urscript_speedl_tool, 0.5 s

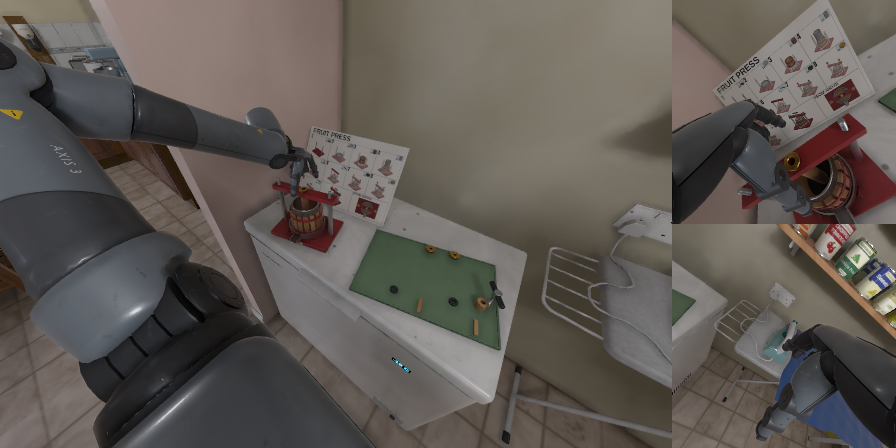R 586 228 -47, 0 100 0, 67 0 75, 96, tips 17 -13 122, 29 106 123, 6 107 125, -18 107 121. L -100 384 595, 1 100 -1, -42 0 -91, 70, tips 17 13 122, 29 -105 124, 6 -44 75, -13 -41 67. Base. Head 42 43. Camera 592, 0 69 73, 100 0 0

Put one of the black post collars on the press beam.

speedl(in_tool([0.000, 0.000, 0.000, 0.00, 0.00, 0.00]), a=5) # right
rq_move(0) # right
set_thumb([0.000, 0.000, 0.000]) # right
set_index([0.000, 0.000, 0.000]) # right
set_middle([0.000, 0.000, 0.000]) # right
set_ring([0.000, 0.000, 0.000]) # right
speedl(in_tool([0.098, 0.018, -0.036, 0.00, 0.00, 0.00]), a=5) # left
rq_move(148) # left
set_thumb([-0.001, -0.045, -0.015]) # left
set_index([-0.003, 0.040, -0.011]) # left
set_middle([0.000, 0.000, 0.000]) # left
set_ring([0.000, 0.000, 0.000]) # left
set_base([0.000, 0.000, 0.000])
set_head([0.00, 0.00])
